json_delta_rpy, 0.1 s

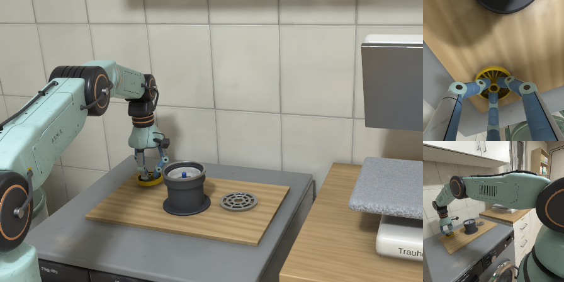R 680 130 38, -1 -1 -100, -59 81 0, 14, tips 0 -14 146, 13 7 146, -14 8 146. Base. Camera -528 -621 681, 85 39 -37, 39 -92 -7

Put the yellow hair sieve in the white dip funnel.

{"arm": {"position": {"x": -2.1, "y": -5.3, "z": 12.9}, "grip": 0.00}}
